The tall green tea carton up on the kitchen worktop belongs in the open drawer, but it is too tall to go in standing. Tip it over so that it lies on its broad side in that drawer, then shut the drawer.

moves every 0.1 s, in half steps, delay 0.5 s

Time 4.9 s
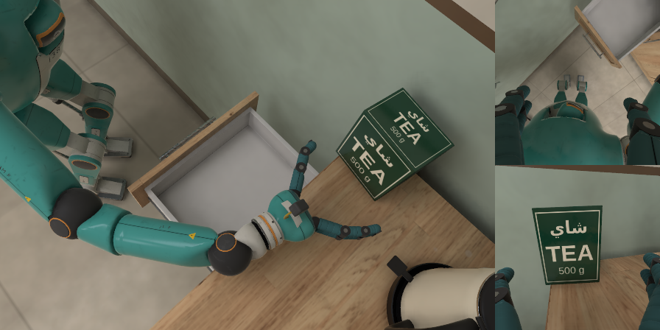C568 R555654307584500554554499416126t500408634i512591636m488591636e435670292 L443608388500600500498500400126t500575645i512426647m488426647e445572460

R533500523t500502501i500498501m500498501
R520498512t500507503i500495502m500495502
R506500503t500499500i500501500m500501500
Rt500503501i500497501m500497501
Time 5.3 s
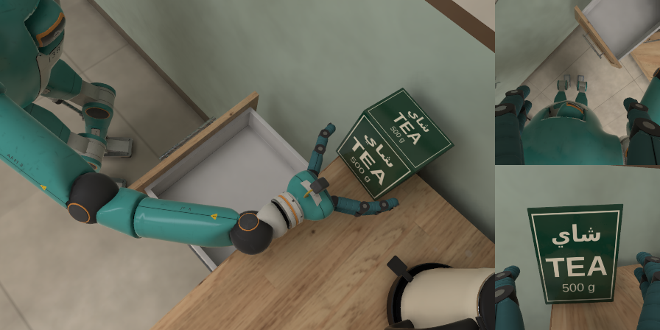C568 R564653316584500555555499416126t500413638i512585640m488585640e443665300 L443608388500600500498500400126t500575645i512426647m488426647e445572460

Rt500499500i500499501m500499501
Rt500504503i500496503m500496503
Rt500502502i500498502m500498502
Rt500504503i500496503m500496503
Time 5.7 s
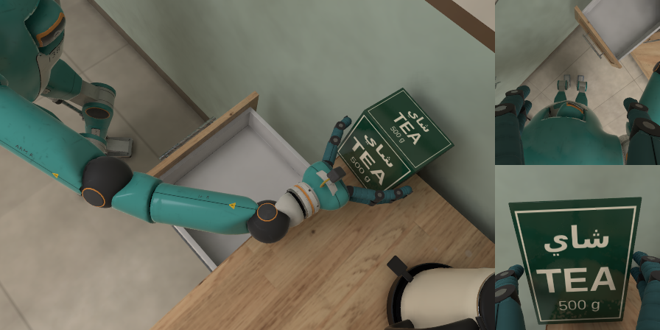C568 R569653319584500555555499417126t500418641i512582642m488582642e447662304 L443608388500600500498500400126t500575645i512426647m488426647e445572460

Rt500505503i500495503m500495503
Ri500494502m500494502
Rt500504502i500493502m500493502
Rt500500499i500499500m500499500
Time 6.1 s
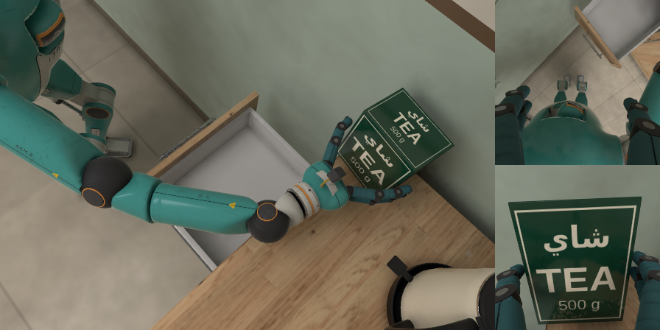C568 R569653319584500555555499416126t500419642i512580644m488580644e447662304 L443608388500600500498500400126t500575645i512426647m488426647e445572460

Rt500513504i500490504m500491504
Rt500528507i500479506m500480506
Rt500537507i500470507m500470507
Rm500471506
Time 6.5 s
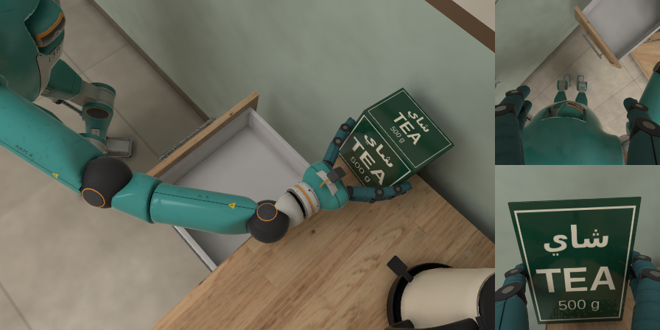C568 R569653319584500555555499416126t500423645i512574646m488574646e447662304 L443608388500600500498500400126t500575645i512426647m488426647e445572460

Rt500537505i500469504m500469504
hold
Ri500470504
R500496500
R499482498
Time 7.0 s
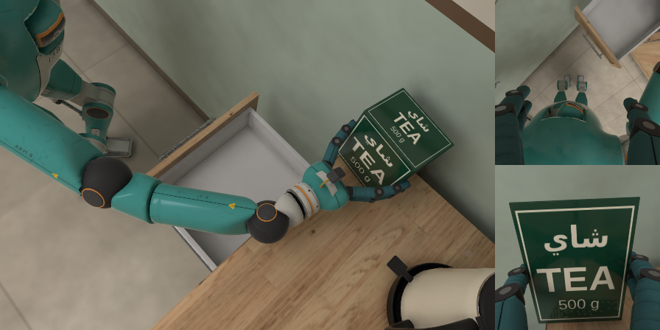C568 R569653319584500555555499416122t500430646i512569647m488569648e447662304 L443608388500600500498500400126t500575645i512426647m488426647e445572460

R495462498501500502500
R474450503497498506500
R449450511490496510500
R423464518486496517500e445502430
R406474525483494523500e440490426
R398482530481492527500
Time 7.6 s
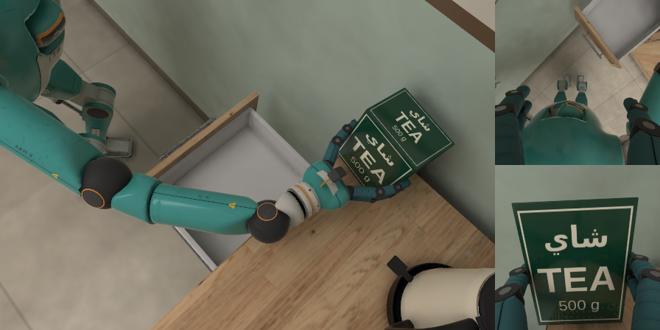C568 R568650319583501555555500417122t500430647i512570647m488569647e447661302 L443608388500600500498500400126t500575645i512426647m488426647e445572460

R399484532481492527500
R400484531481492527500
R406484528482492526500
R422486521487492521500
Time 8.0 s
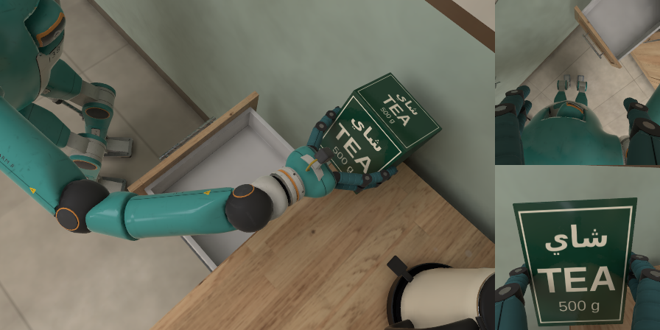C568 R553643322581518556557499418122t500430647i512570647m488569647e436660288 L443608388500600500498500400126t500575645i512426647m488426647e444572460

R443488516490494515500
R468492509495496507500
hold
hold
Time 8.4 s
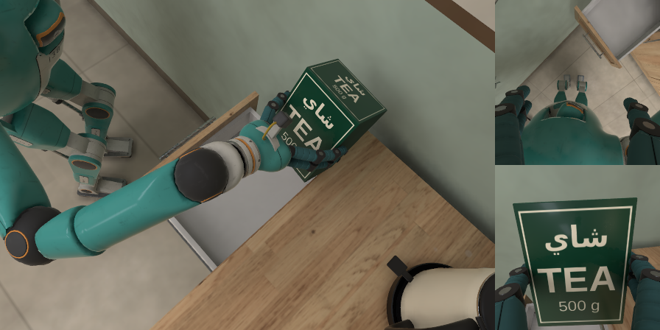C568 R531641328572542555561499421122t500430647i512570647m488569647e425650275 L443608388500600500498500400126t500575645i512426647m488426647e445572460

R500494500
hold
hold
hold
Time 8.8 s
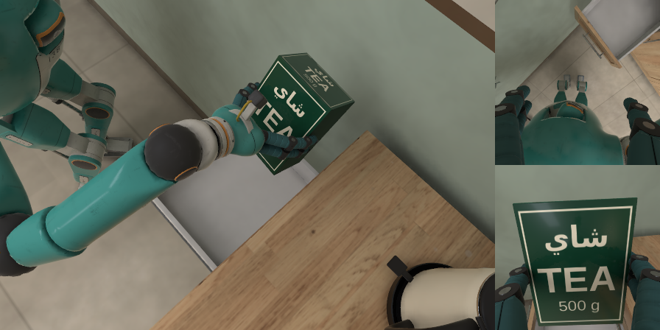C568 R523641330567550554563500422122t500430647i512570647m488569647e423646273 L443608388500600500498500400126t500575645i512426647m488426647e445572460

R500494500
hold
R498496501
hold
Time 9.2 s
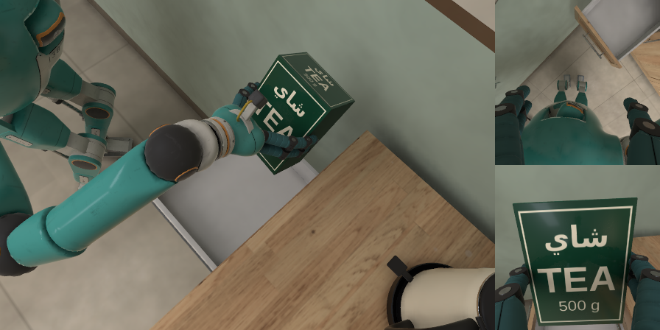C568 R523640330567550555563500423122t500430647i512570647m488569647e423646273 L443608388500600500498500400126t500575645i512426647m488426647e445572460

hold
R494518501493500508500
R488542502485498518500
R484562504476498527500
R482574505472498532500
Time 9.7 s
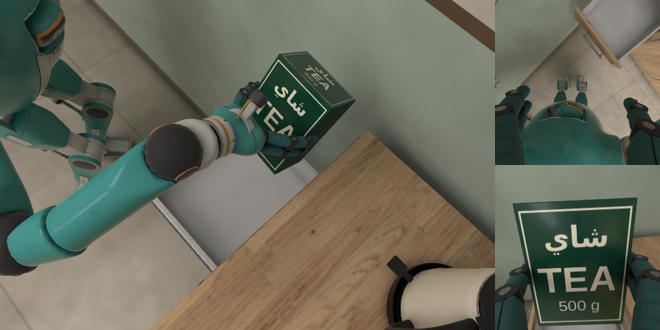C568 R523640330567550555563500423122t500430647i512570647m488569647e423646273 L443608388500600500498500400126t500575645i512426647m488426647e445572460

R481580506470496533500
R479580507471496535500
R480580509471498535500
R480582509470498536500
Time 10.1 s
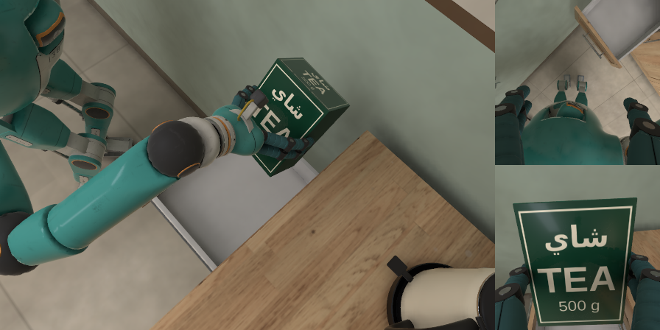C568 R522647330561560551564500423122t500430647i512570647m488569647e425643274 L443608388500600500498500400126t500575645i512426647m488426647e445572460

R482586508469496534500
R483590507470496533500
R485596506474498531500
R488600507478498526500
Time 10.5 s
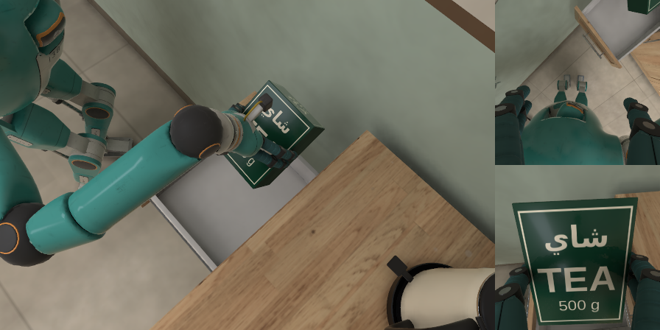C568 R517665332541584536566499425122t500430647i512570647m488569647e432643278 L443608388500600500498500400126t500575645i512426647m488426647e445572460

R493604504485498518500t500535505i500469505m500469505
R497606502490500510500
R498600501492500507500
R501590502493500504500
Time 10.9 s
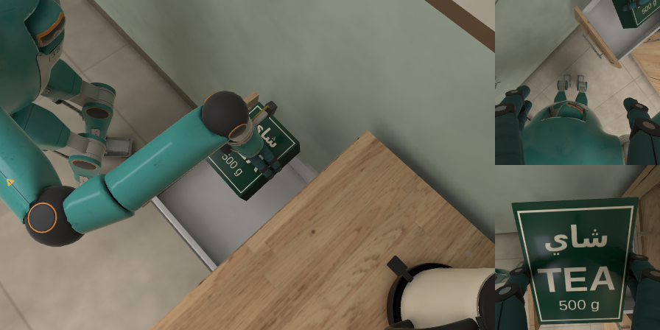C568 R513686333517597516568500427122t500430647i512570647m488569647e440646287 L443608388500600500498500400126t500575645i512426647m488426647e445572460

R501570502497500502500
R501550502
R500536500
R499530498
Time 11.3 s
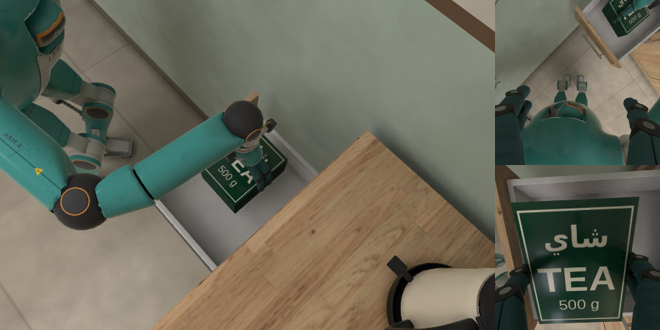C568 R511709333505600505569500427122t500430647i512569647m488569647e443654294 L443608388500600500498500400126t500575645i512426647m488426647e445572460

R500516500
hold
hold
hold
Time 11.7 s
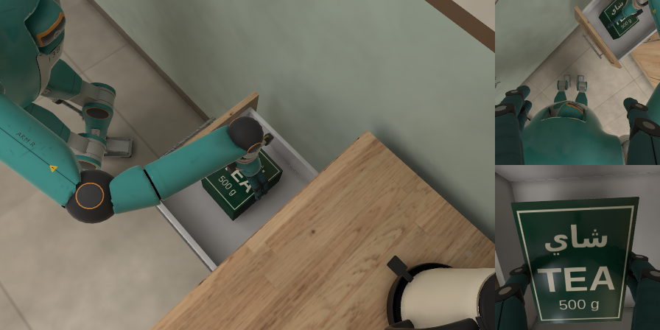C568 R511724334503600503569500427122t500430647i512569647m488569647e443660297 L443608388500600500498500400126t500575645i512426647m488426647e445572460

R500498500
R500500500498500501500t500517504i500485504m500485504
Rt500501500i500500501m500500501
R498496501t500499500i500501500m500501500
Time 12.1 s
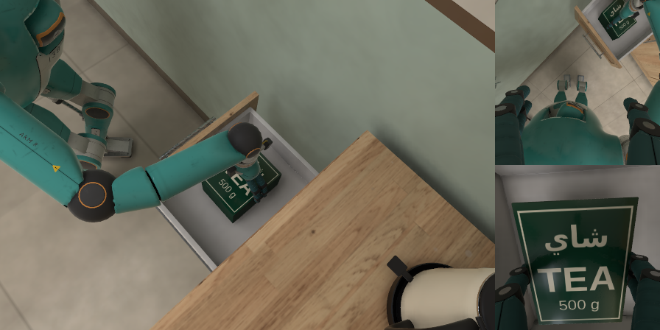C568 R511728334503600503569500428122t500430647i512569647m488569647e443661297 L443608388500600500498500400126t500575645i512426647m488426647e445572460

R500492500t500498500i500502500m500502500
Rt500498500i500502500m500502500
R500496500t500494497i500507497m500507497
R498482501t500491494i500509495m500509495
R498456501499500498500t500492495i500507496e500488491
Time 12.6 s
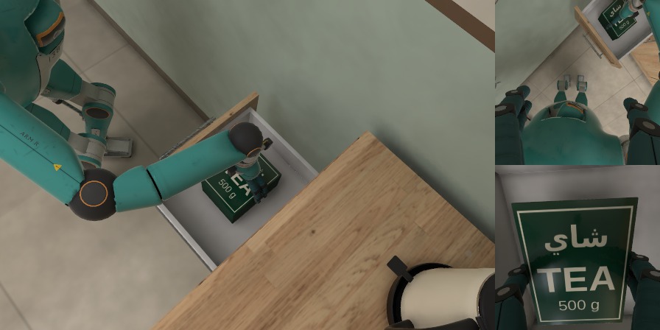C568 R511728334502600502569500428126t500427645i512573647m488572647e444661298 L443608388500600500498500400126t500575645i512426647m488426647e445572460

R494432506496500497500t500510502i500488502m500489502
R486420515493500495500t500514505i500488504m500489504
R468426537489500492500t500513504i500491503m500492503
R444448564484502488500i500492501m500492501
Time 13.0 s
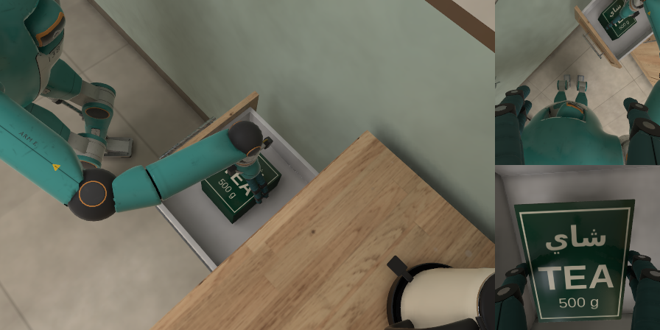C568 R511726334503600502569500427126t500421643i512578644m488578644e444660297 L443608388500600500498500400126t500575645i512426647m488426647e445572460

R428468580480502486500
R425480586480500486500t500501500
R424482589482500485500t500502500m500498500e530488536
R422482590482500485500e544458549
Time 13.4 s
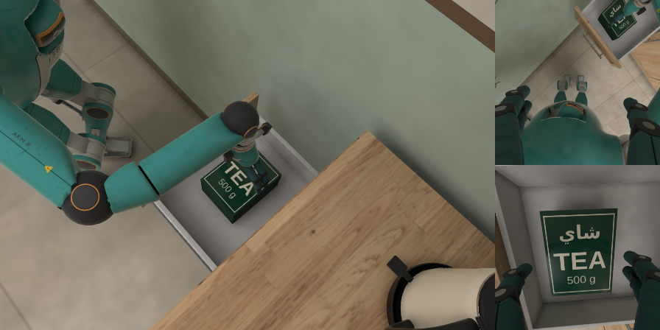C568 R508710338507600497569493428123t500430645i512570646m488571646e444654294 L443608388500600500498500400126t500575645i512426647m488426647e445572460

R422482590480500486500t500502501i500497501m500496501e555440570
R422482590480502486500t500501500i500501500m500500501e560430590
R425492586481502487500i500501500m500501500e556436611
R427508582481502487500e545450629
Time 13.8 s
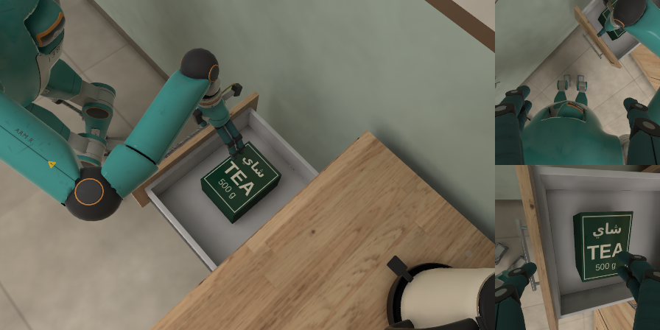C568 R492704355520596483566474430114t500433645i512564646m488564646e447653298 L443608388500600500498500400126t500575645i512426647m488426647e445572460

R441538566484502488500e528470624
R464572538488500491500e514486598
R486596515493500495500e505502570
R499604503496500497500e499530547
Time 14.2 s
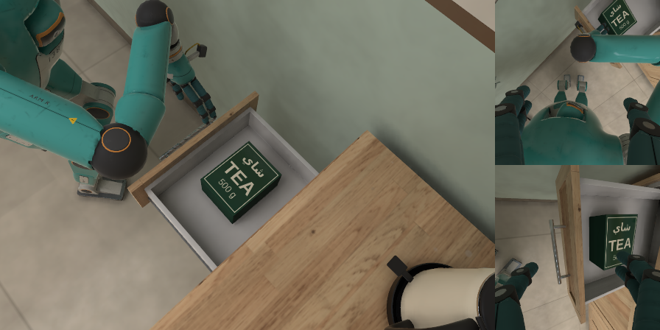C568 R475700374531590469562456435111t500435646i512563647m488563647e459639317 L443608388500600500498500400126t500575645i512426647m488426647e445572460

R502598499498500497500e494552526
R499588498499500498500e492556518
R499560498499500498500
R500528500
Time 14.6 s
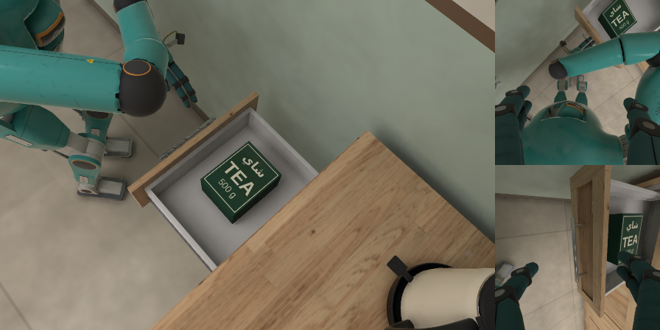C568 R466714383538583460557445440112t500435645i512564647m488564647e463636340 L443608388500600500498500400126t500575645i512426647m488426647e445572460

hold
R500498500
hold
R510500490
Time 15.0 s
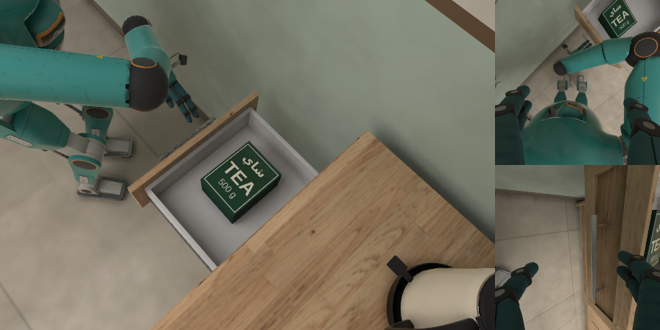C568 R467732383539582458556442441112t500435645i512564647m488564647e462646345 L443608388500600500498500400126t500575645i512426647m488426647e445572460

R527500471
R538500458
R542500453
R550500446496500497500
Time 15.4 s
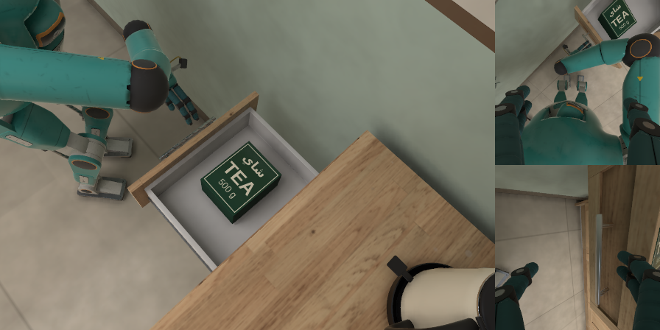C568 R467733383540582458556442441112t500435645i512564647m488564647e462647345 L443608388500600500498500400126t500575645i512426647m488426647e445572460

R562502435493500492500m500501500
R573508422491500492500
R579508416490500490500i500506499m500505499
R578508415489500488500i500506499m500506499
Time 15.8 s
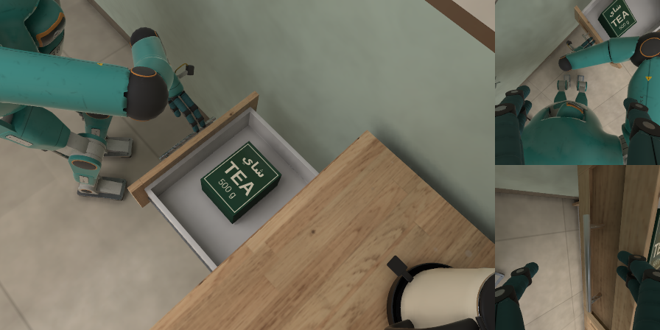C568 R474733376539582458556443441110t500435645i512563647m488563647e462644338 L443608388500600500498500400126t500575645i512426647m488426647e445572460

R576506416489502488500i500507499m500506499
R576506416487502489500i500507498m500506499
R578506415487500489500i500507498m500506498
R578506415489500488500i500507498m500506498
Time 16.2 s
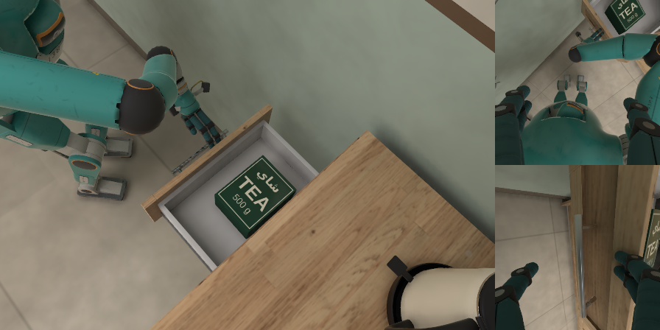C568 R488734361544576453553436445108t500435645i512560647m488561647e462642329 L443608388500600500498500400126t500575645i512426647m488426647e445572460

R580504414489500488500m500506498
R580504414489500488500i500506498
R580504414490500490500m500505499
R575504417493502492500
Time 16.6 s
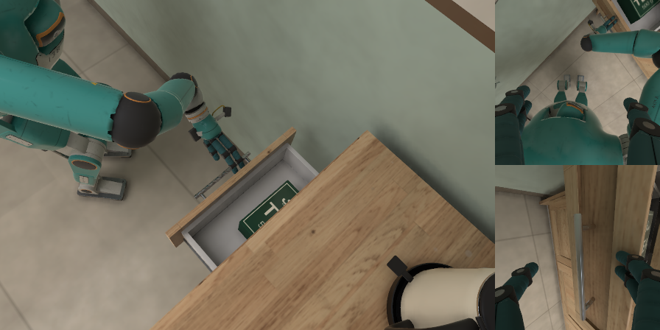C568 R504736343550568447547427451110t500435645i512562647m488562647e461642324 L443608388500600500498500400126t500575645i512426647m488426647e445572460

R569500422497502495500
R558498435498500497500i500503500m500503500
R542498453m500502500
R529500470m500501500
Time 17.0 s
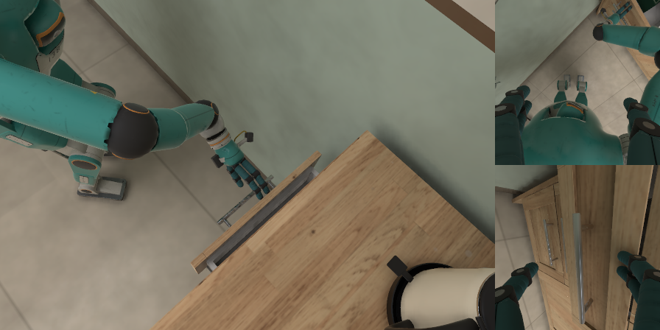C568 R521737326555560442542420457113t500435645i512565646m488565646e459645320 L443608388500600500498500400126t500575645i512426647m488426647e445572460

R523500476i500498501m500497501
R516502484i500496501m500496501
R513500483i500496501
Rm500498500
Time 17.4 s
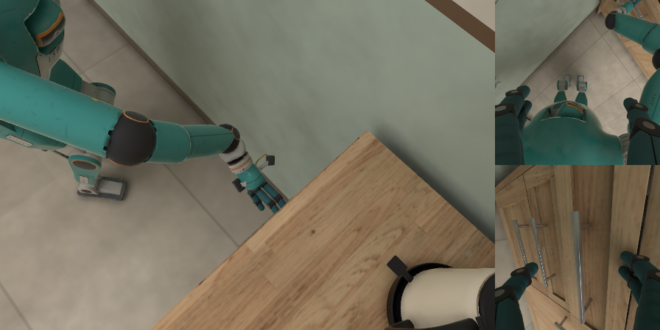C568 R534737312556557440539418459116t500435645i512568646m488568646e458648319 L443608388500600500498500400126t500575645i512426647m488426647e445572460

hold
hold
R496498500t500492500i500508501m500509500
R480492518t500491500i500513500m500513500
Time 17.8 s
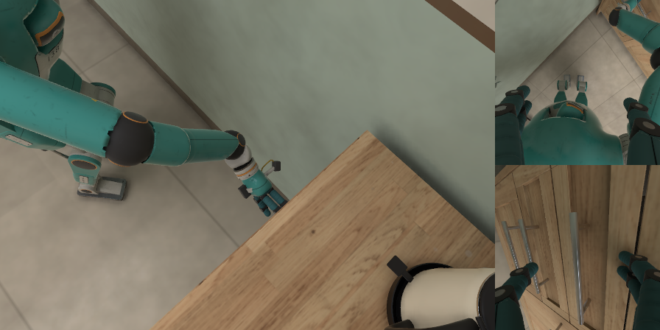C568 R536737310557555440538417459112t500435645i512564646m488564646e458650319 L442608388501600500498500400126t500575645i512426647m488426647e445572460

R462482542t500492500i500514499m500513499
R446474558i500505500m500504500
R441472563i500499500m500499500
R446478558e509470511
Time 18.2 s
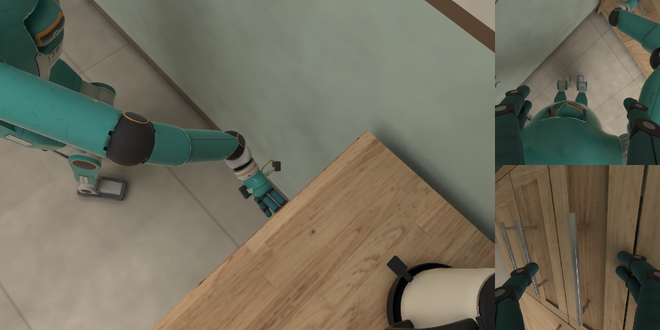C568 R536736310558555440538417460114t500433646i512564647m488565647e458649319 L443608388500600500498500400126t500575645i512426647m488426647e445572460

R458482547i500498500
R470486533
R483492519
hold
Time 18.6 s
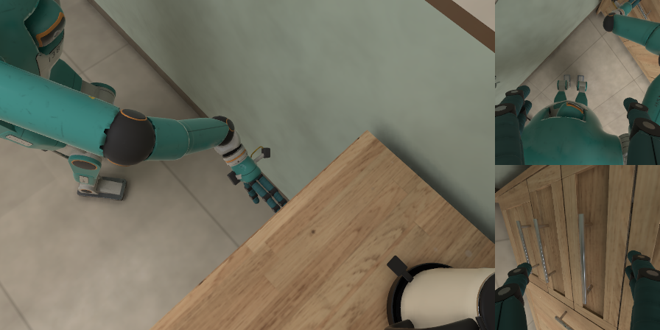C568 R526731321557557441539418459126t500425645i512576646m488576646e459642318 L443608388500600500498500400126t500575645i512426647m488426647e445572460

hold
hold
hold
R500500500
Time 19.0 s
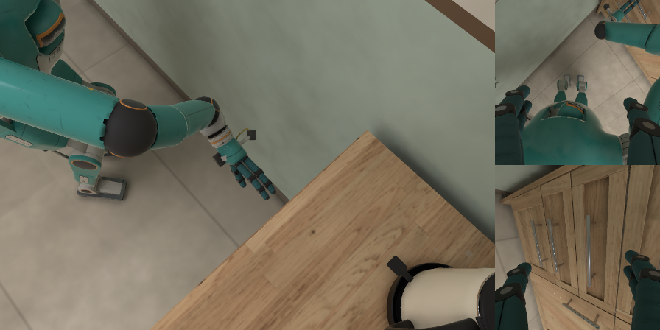C568 R519728328557557440539418459126t500425646i512574647m488574646e460639320 L443608388500600500498500400126t500575645i512426647m488426647e445572460

R500502500
hold
R500502500
hold
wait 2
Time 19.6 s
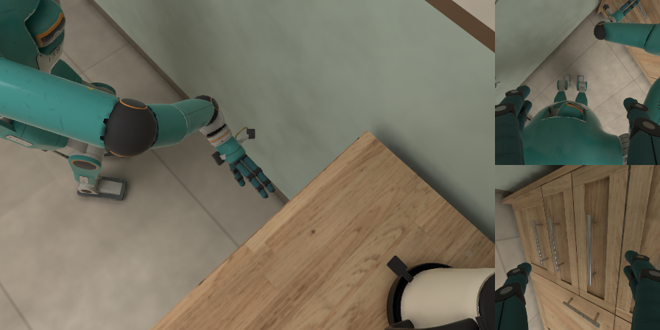C568 R519729328556557440539418458126t500425646i512574647m488574646e460639320 L443608388500600500498500400126t500575645i512426647m488426647e445572460

hold
hold
hold
hold
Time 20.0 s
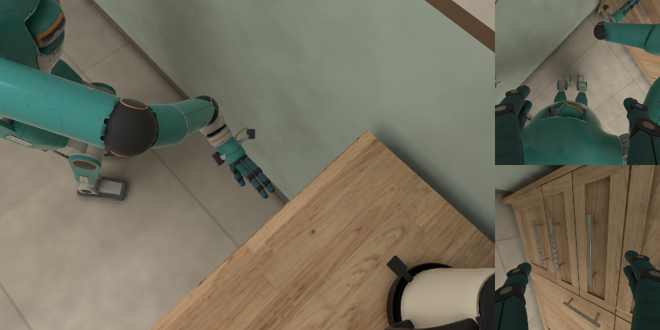C568 R519729328556557440539418458126t500425646i512574647m488574646e460639320 L443608388500600500498500400126t500575645i512426647m488426647e445572460

hold
hold
hold
hold
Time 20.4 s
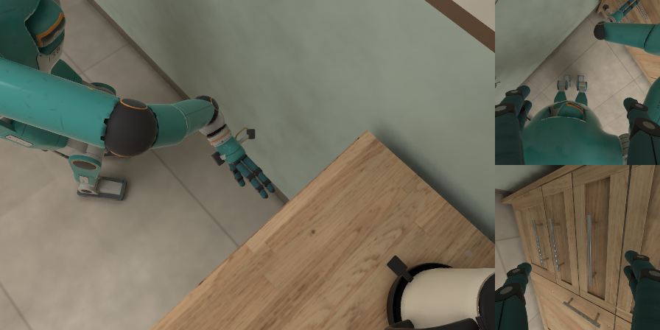C568 R519729328556557440539418458126t500425646i512574647m488574646e460639320 L443608388500600500498500400126t500575645i512426647m488426647e445572460

done
